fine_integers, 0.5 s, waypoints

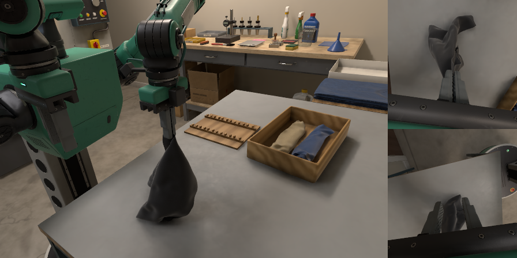R 440 -277 305, 0 0 -100, -99 16 0, 34. L 516 -72 230, 0 -1 -100, 11 99 -1, 2. Base. Camera 830 -488 514, -45 76 -48, 87 48 -6
44011,-27745,30536,-20319,23905,-33,3418,51575,-7241,22978,-1789,-31362,222,231,0,0,0

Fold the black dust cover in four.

44030,-27720,30530,-20320,23905,-27,3418,57780,-7903,16301,-1786,-31403,241,3,-4,-15,0
